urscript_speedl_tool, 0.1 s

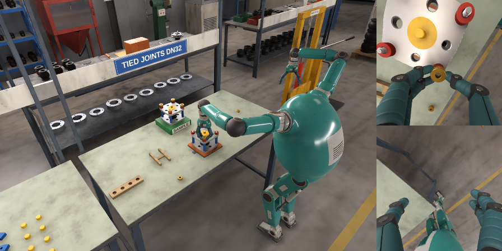R 751 891 1823, 1 100 0, 100 -1 -3, 121, tips 0 -70 145, 12 68 146, -12 68 147. L 54 973 1261, -1 100 0, 87 1 -50, 18, tips 0 18 144, 12 -19 146, -12 -16 145. Base. Camera 1111, -3 57 82, 100 5 0

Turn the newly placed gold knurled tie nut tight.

speedl(in_tool([0.000, 0.000, 0.000, 0.00, 0.00, 0.00]), a=5) # right
rq_move(12) # right
set_thumb([0.000, 0.000, 0.000]) # right
set_index([0.000, 0.000, 0.000]) # right
set_middle([0.000, 0.000, 0.000]) # right
speedl(in_tool([0.000, 0.000, 0.000, 0.00, 0.00, 0.00]), a=5) # left
rq_move(218) # left
set_thumb([0.000, 0.052, 0.015]) # left
set_index([0.000, -0.052, 0.010]) # left
set_middle([0.000, -0.042, 0.011]) # left
set_base([0.000, 0.000, 0.00])
